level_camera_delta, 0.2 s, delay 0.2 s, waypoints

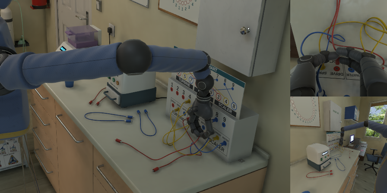R 296 923 1537, 5 100 3, -55 0 84, 0, tips 0 -12 160, 15 2 159, -15 12 161. Base. Camera 1909, 2 44 90, 100 -5 0

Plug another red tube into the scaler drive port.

R504502503500501501500t500515490i500492494m500485493 B500500500
